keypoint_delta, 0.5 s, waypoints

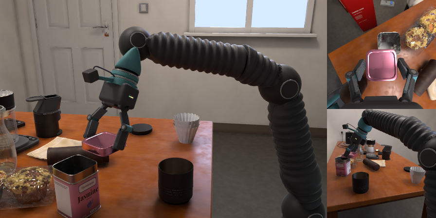R -133 278 629, -30 86 -42, -80 1 59, 81. Camera 430, 0 31 95, 100 0 0

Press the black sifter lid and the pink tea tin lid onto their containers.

R476500485490501508510500493
